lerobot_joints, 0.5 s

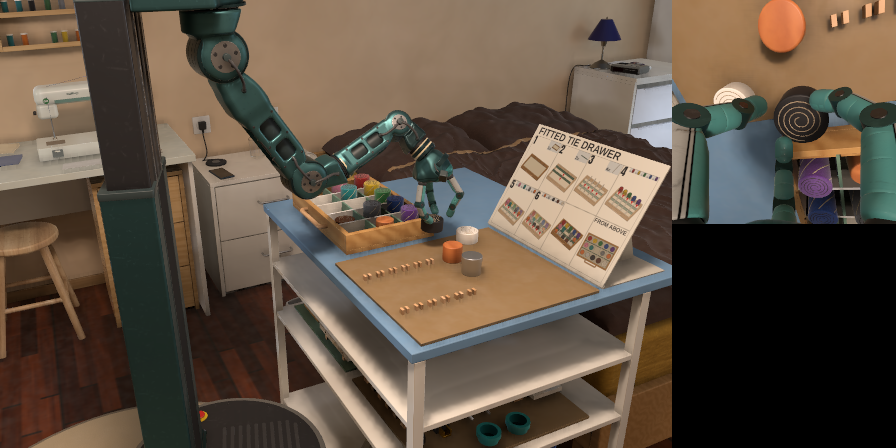R joints -19 25 91 -35 -79 -137, 582 90 104, 16 -8 -98, -87 47 -18, 47, tips 0 -26 150, 30 17 152, -30 17 153. Torso joints 660. Base. Camera 134 -1371 724, 12 91 -39, 99 -14 -3
{"j1.pos": -19.3, "j2.pos": 25.1, "j3.pos": 90.6, "j4.pos": -35.3, "j5.pos": -78.8, "j6.pos": -137.1, "grip.pos": 32, "thumb_x.pos": 0.0, "thumb_y.pos": -25.9, "thumb_z.pos": 150.0, "index_x.pos": 30.3, "index_y.pos": 17.5, "index_z.pos": 152.4, "middle_x.pos": -29.5, "middle_y.pos": 17.0, "middle_z.pos": 152.5, "t1.pos": 659.8, "forward.pos": 0.0, "left.pos": 0.0, "turn_left.pos": 0.0}

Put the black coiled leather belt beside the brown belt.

{"j1.pos": -34.7, "j2.pos": 22.9, "j3.pos": 105.7, "j4.pos": -43.5, "j5.pos": -97.3, "j6.pos": -135.4, "grip.pos": 21, "thumb_x.pos": 0.0, "thumb_y.pos": -25.7, "thumb_z.pos": 149.9, "index_x.pos": 16.8, "index_y.pos": 9.5, "index_z.pos": 147.8, "middle_x.pos": -16.1, "middle_y.pos": 9.1, "middle_z.pos": 147.9, "t1.pos": 659.8, "forward.pos": 0.0, "left.pos": 0.0, "turn_left.pos": 0.0}
